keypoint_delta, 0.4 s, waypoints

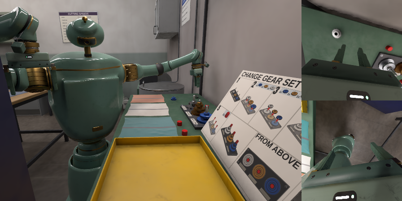R -401 102 556, 0 100 0, -81 0 -58, 110. L 337 206 1182, 10 100 1, 4 0 -100, 38. Base. Camera 322, 0 26 97, 100 1 0

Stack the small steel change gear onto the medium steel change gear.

R500500500 L514538558500499500500499500 B500500500
